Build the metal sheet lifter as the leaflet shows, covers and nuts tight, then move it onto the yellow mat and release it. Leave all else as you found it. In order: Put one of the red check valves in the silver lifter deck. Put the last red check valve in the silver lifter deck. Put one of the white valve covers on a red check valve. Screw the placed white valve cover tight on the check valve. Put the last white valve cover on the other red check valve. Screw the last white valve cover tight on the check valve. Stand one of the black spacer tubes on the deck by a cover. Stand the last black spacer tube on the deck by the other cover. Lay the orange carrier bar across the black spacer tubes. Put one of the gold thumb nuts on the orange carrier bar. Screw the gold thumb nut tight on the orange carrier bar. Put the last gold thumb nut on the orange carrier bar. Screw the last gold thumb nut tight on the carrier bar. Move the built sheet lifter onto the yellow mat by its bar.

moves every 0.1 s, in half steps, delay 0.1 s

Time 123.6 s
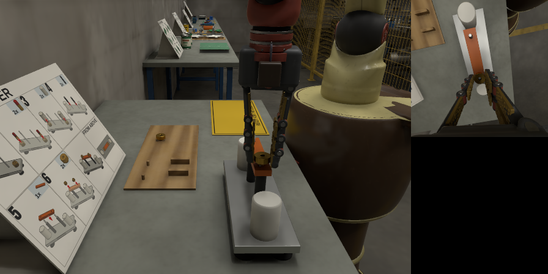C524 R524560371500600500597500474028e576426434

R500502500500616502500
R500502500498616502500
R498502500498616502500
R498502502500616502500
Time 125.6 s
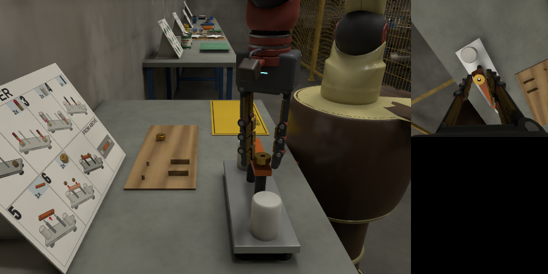C524 R524562371501600501411500545037e575427434

R502496502500452500500
R500498502498408500500
R500498502498386500500
R501496504498380500500
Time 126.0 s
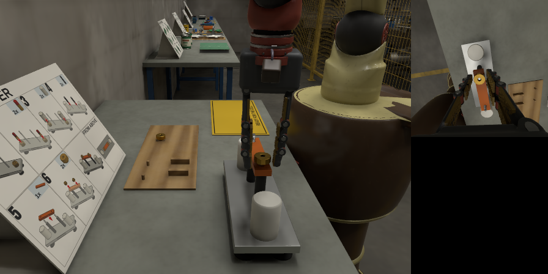C524 R525562371500600501400500502037e576427434

R500496502500380498500
R500496502500380498500
R500496502500380498500
R503496503498382500500
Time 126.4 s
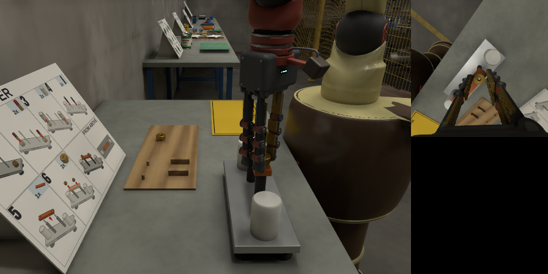C524 R524561371499600501434500424037e576426434

R503496503498382500500
R501496504498380500500
R500498502500380498500
R500498502500382498500
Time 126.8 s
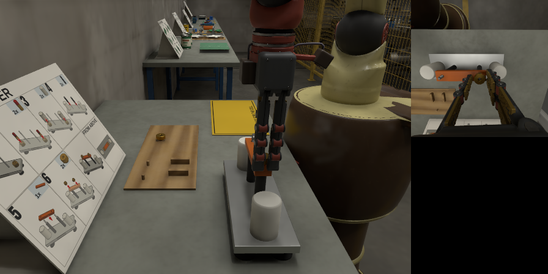C524 R525561371499600499516500401037e576426435

R500498502500382500500
R500496502498380500500
R503496503498380498500
R503496503500380498500
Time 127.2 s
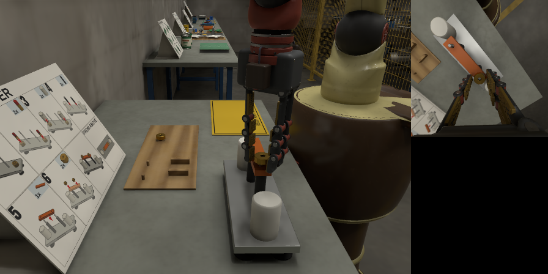C524 R524561371500600499586500448037e576426435

R500498502500380500500
R500498502498380500500
R500496502498382500500
R501496504498382500500
